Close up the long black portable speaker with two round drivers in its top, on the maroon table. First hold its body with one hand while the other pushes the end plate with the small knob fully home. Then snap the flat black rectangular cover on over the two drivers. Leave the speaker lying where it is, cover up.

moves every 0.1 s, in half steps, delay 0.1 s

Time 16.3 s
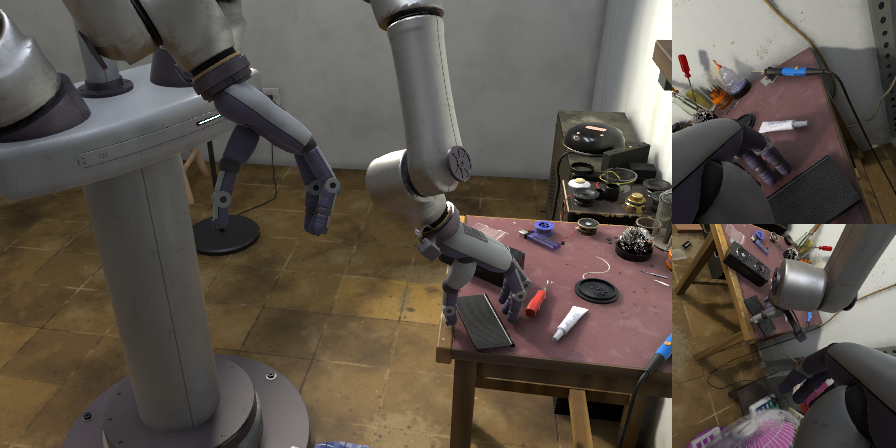C529 R483587413486591460595523521090t517498637i527604638m506604638r483605634 L552646445499600500401499489073t516492637i527403638m506403638r484402634

L500510500
L500500500m500499500
hold
hold
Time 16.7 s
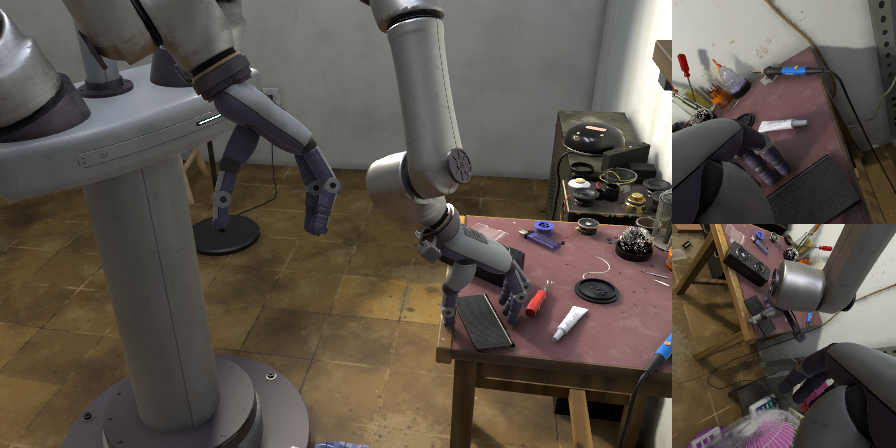C529 R483587413486591460595523521090t517498637i527604638m505604638r483605634 L552647445499600500401499489075t516494637i527404638m505403638r484402634

hold
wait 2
L500494500500500496500t500496500i499506500m500505500r500504500
L502490500500500494500
L502492498502500494500i499506500m500505500r500505500
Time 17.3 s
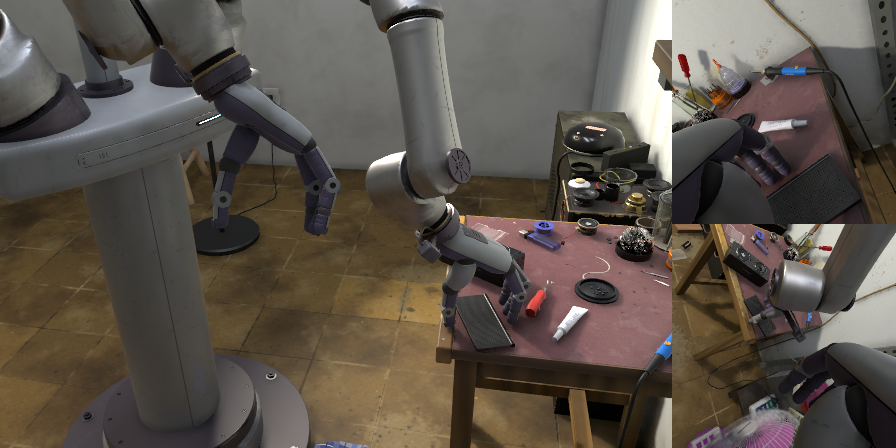C529 R483587413486591460595523521090t517498637i527604638m506604638r483605634 L552646445500600500401500489073t516494637i527405638m506404638r484403634

L502498498502498496500t500496500i499505500m500505500r500505500
Li500505500m500505500r500505500
L502500500500500498500t500496500i500505500m500505500r500505500
L500500500t500496500i500505500m500505500r500505500
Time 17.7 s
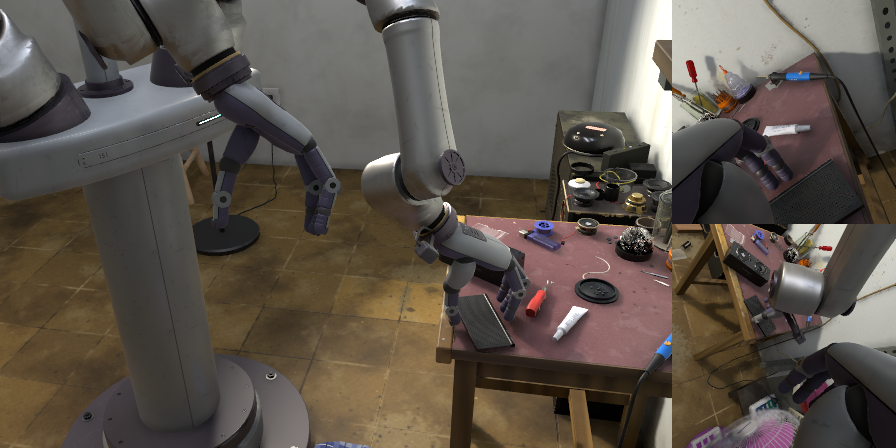C529 R483587413486591460595523521090t517498637i527604638m506604638r483605634 L553645445503600501401504488061t516489637i526412638m506411638r485409634

Lt500496500i500505500m500505500r500505500
Lt500496500i500505500m500505500r500505500
Lt500496500i500505500m500505500r500505500
Lt500496500i500505500m500505500r500505500
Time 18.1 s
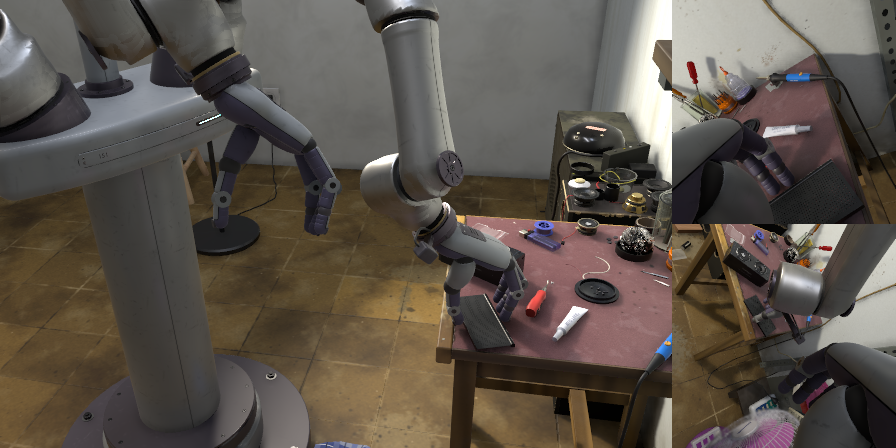C529 R483587413486591460595523521090t517498637i527604638m506604638r483605634 L553645445504600501401504488050t516485637i525418638m505417638r485415634

Lt500495500i500504500m500505500r500506500
Lt500495500i500504500m500505500r501506500
Lt500495500i500505500m500505500r501506500
Lt500494500m500499500r501506500
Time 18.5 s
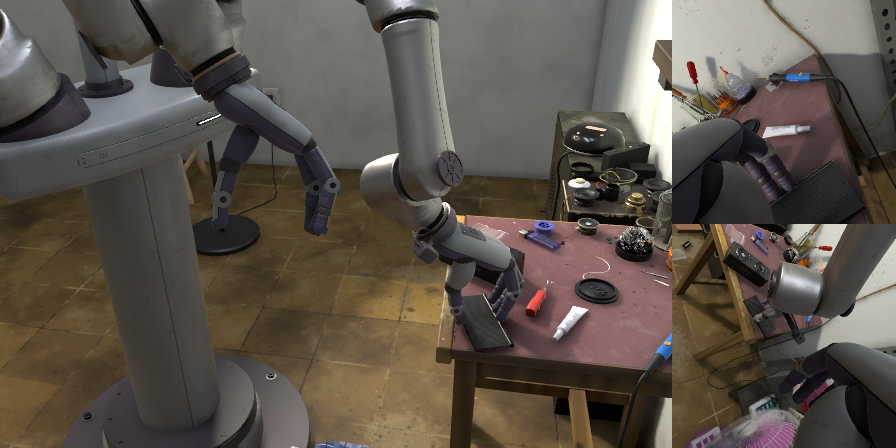C529 R483587413486591460595523521090t517498637i527604638m505604638r483605634 L553645445504600501401504488040t516480637i525424638m505422638r486422634

Lt500494500i500499500m500499500r501506500
Lt500494500i500499500r501506500
Lt500496499i500503499m500502499r500503500
Lt501490498i499508499m500504499
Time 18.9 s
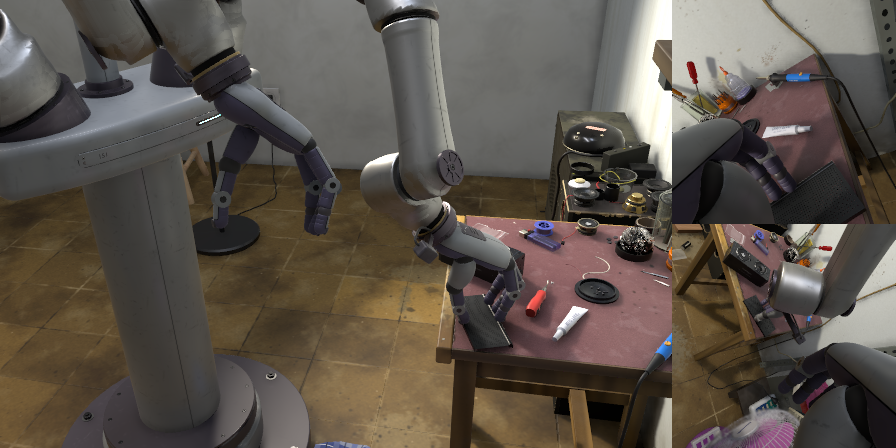C529 R483587413486591460595523521090t517498637i527604638m505604638r483605634 L553645445504600501401504488036t516475637i525424638m506422638r486430634

Lt502483495i499512497m500506498
Lt502480495i499513497m500507498
hold
L500502500
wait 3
L500500500
L500496500
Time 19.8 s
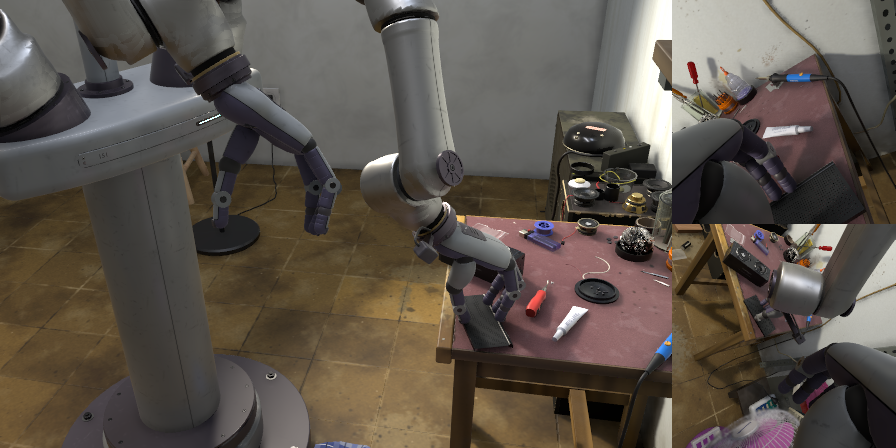C529 R483587413486591460595523521090t517498637i527604638m506604638r483605634 L553645445504600501401504488035t516476637i525425638m506423638r487431634

L500494500
L500488500
L500480500
L500468500
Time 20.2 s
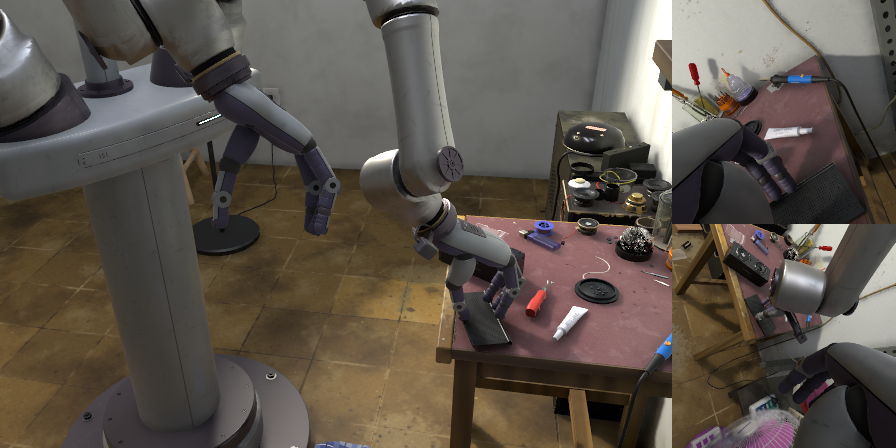C529 R483587413486591460595523521090t517498637i527604638m505604638r483605634 L553643445504600501401504488035t515475637i525425638m506422638r487431634

L502456502500498500500
L506446518500490502500
L511442536500482502500
L515454554500474500500
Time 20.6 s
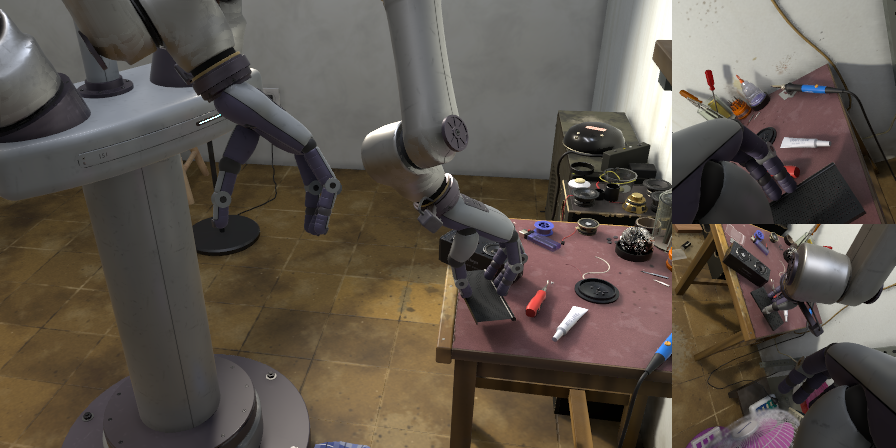C529 R483587413486591460595523521090t517498637i527604638m505604638r483605634 L553633448504600501401504483035t515475637i525425638m505422638r487431634

L519466562500468500500
L521478566500464502500
L519482564500464502500
L519484564500466500500
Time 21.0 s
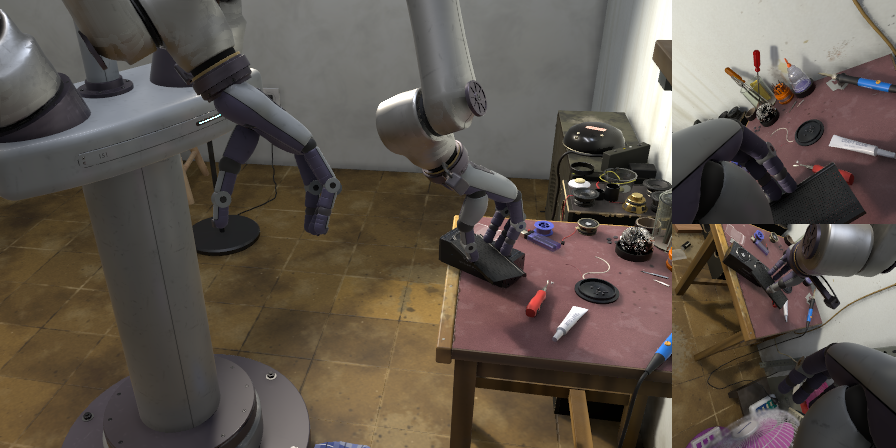C529 R483587413486591460595523521090t517498637i527604638m506604638r483605634 L557626461503600501408503460035t515475637i525425638m506422638r487431634

L519484562500466498500
L517486560500468498500
L515488554500470498500
L515488546500474498500
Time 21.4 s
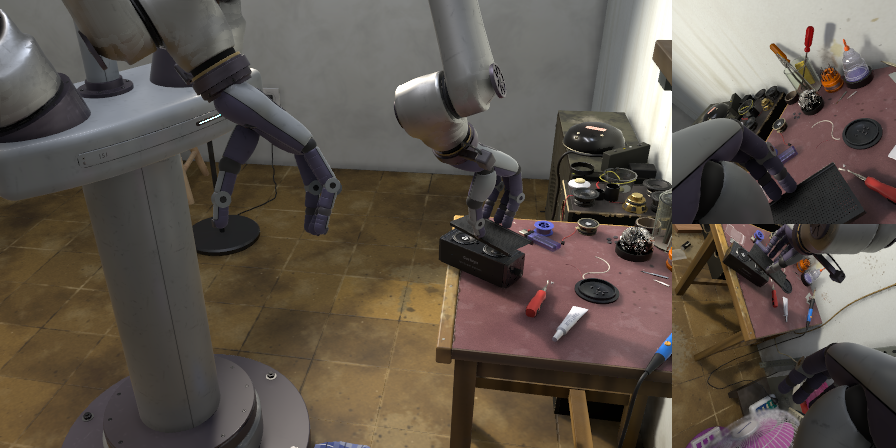C529 R483587413486591460595523521090t517498637i527604638m505604638r483605634 L561623474504600502421504439035t515475637i525425638m506422638r487431634

L511490538500478498500
L508492530500484498500
L506494520502488500500
L504498512
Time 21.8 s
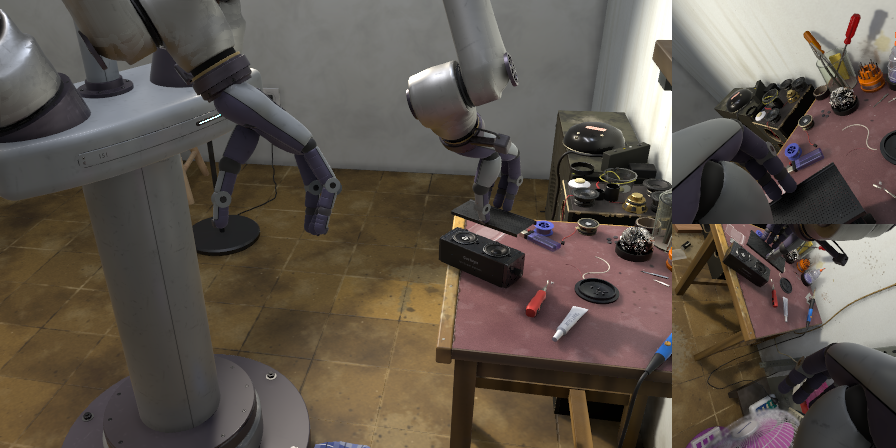C529 R483587413486591460595523521090t517498637i527604638m506604638r483605634 L563621482505600502431505428035t515475637i525425638m506422638r487431634

L502500504500498500500
L500500500
hold
L498502498
L494510498
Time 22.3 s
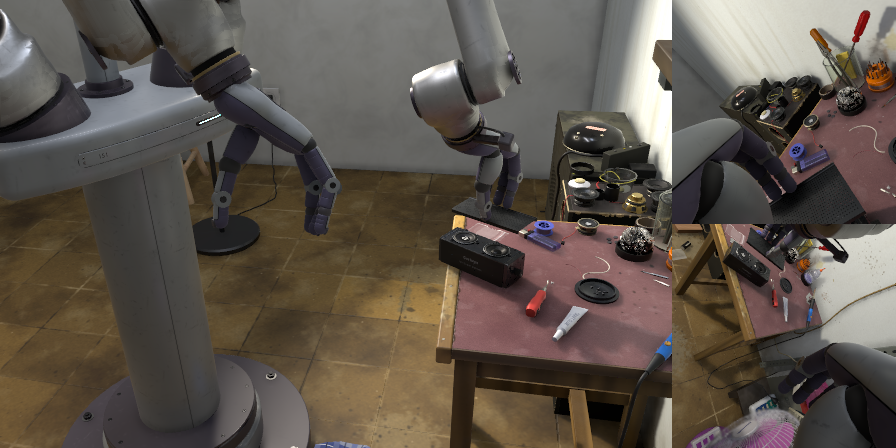C529 R483587413486591460595523521090t517498637i527604638m505604638r483605634 L564621483505600502433505426035t515475637i525425638m505422638r487431634

L488520498502500500500
L484528498502502502500
L482534498502502502500
L486534498
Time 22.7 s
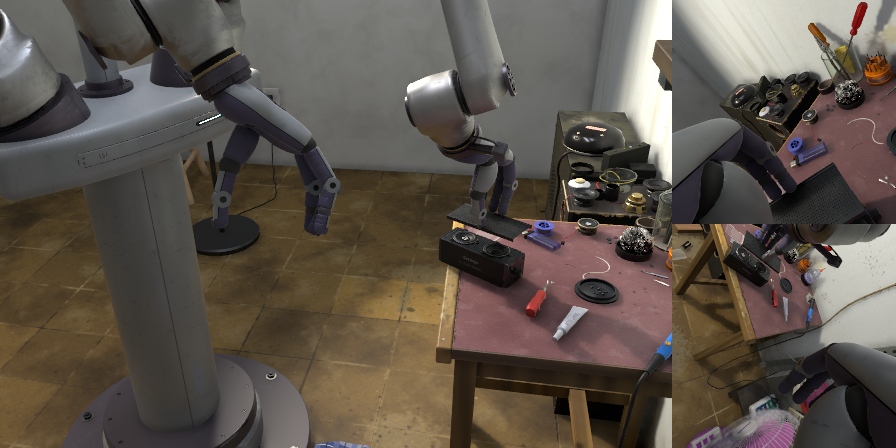C529 R483587413486591460595523521090t517498637i527604638m506604638r483605634 L561625482504600503432505427035t515475637i525425638m506422638r487431634

L492528498502502500500
L496522500
L498516500
L500510500
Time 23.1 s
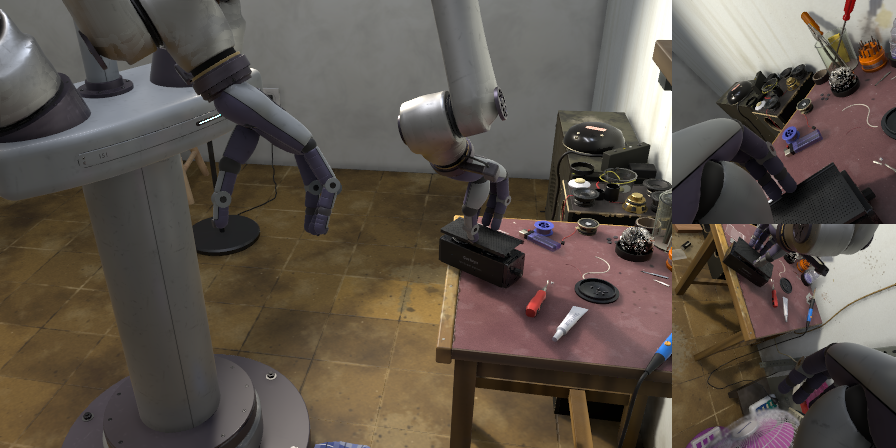C529 R483587413486591460595523521090t517498637i527604638m505604638r483605634 L559631482504600505431506428035t515475637i525425638m505422638r487431634

L502508500
L502510500
L500510500
L498512500
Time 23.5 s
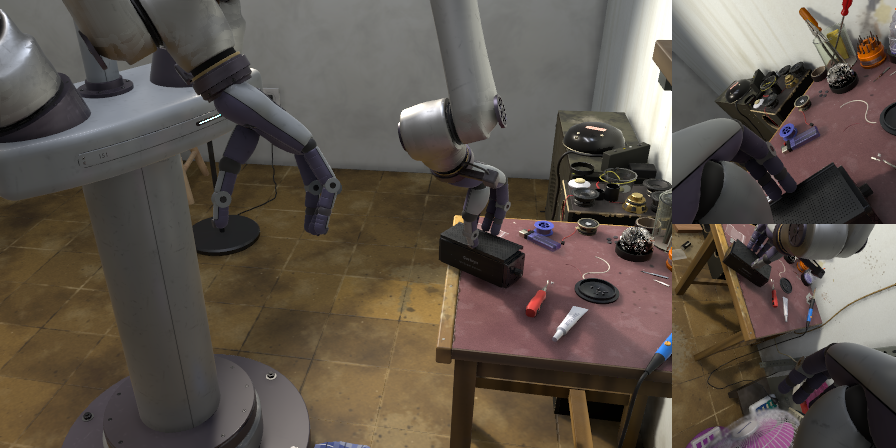C529 R483587413486591460595523521090t517498637i527604638m506604638r483605634 L559633482504600504431506428035t515475637i525425638m505422638r487431634

L498514500
L498518500
L498522502
L498522502
